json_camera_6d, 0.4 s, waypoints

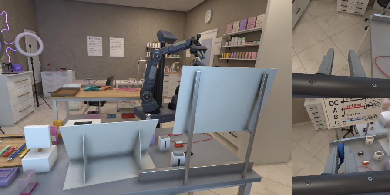R 387 -281 1113, 6 70 -71, -99 -1 -10, 11. L 648 -30 1275, 21 75 -63, -96 3 -28, 27. Base. Camera 545, 4 -97 -25
{"right": {"position": [0.387, -0.281, 1.113], "rotation": [0.079, -0.715, -0.695, -0.995, -0.014, -0.100], "gripper": 0.011}, "left": {"position": [0.648, -0.030, 1.275], "rotation": [0.187, -0.666, -0.722, -0.960, 0.031, -0.277], "gripper": 0.027}, "base": [0.000, 0.000, 0.000]}

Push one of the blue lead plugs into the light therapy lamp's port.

{"right": {"position": [0.387, -0.282, 1.114], "rotation": [0.079, -0.715, -0.695, -0.995, -0.013, -0.100], "gripper": 0.000}, "left": {"position": [0.648, -0.030, 1.275], "rotation": [0.189, -0.665, -0.722, -0.960, 0.031, -0.279], "gripper": 0.027}, "base": [0.000, 0.000, 0.001]}
